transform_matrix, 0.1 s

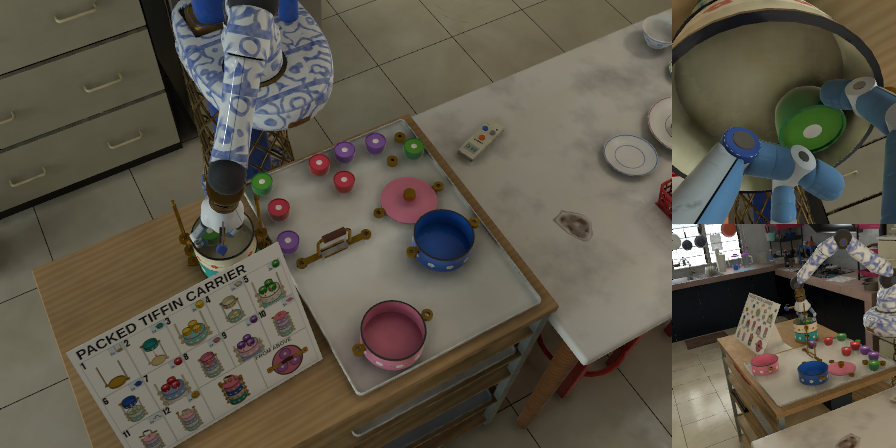R 448 -262 103, -18 -13 -98, -79 -57 22, 52, tips 0 29 102, 32 17 146, -32 18 146. Base. Camera 1308 -419 1419, -49 25 -84, 46 89 -1
matrix: 0.586 -0.791 -0.178 0.448 -0.811 -0.570 -0.133 -0.262 0.004 0.222 -0.975 0.103; gripper: 0.052; thumb: 0.000 0.029 0.102; index: 0.032 0.017 0.146; middle: -0.032 0.018 0.146
base: 0.000 0.000 0.000

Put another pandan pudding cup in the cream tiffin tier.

matrix: 0.593 -0.786 -0.177 0.448 -0.805 -0.577 -0.135 -0.259 0.004 0.222 -0.975 0.126; gripper: 0.054; thumb: 0.000 0.028 0.102; index: 0.034 0.018 0.147; middle: -0.034 0.019 0.147
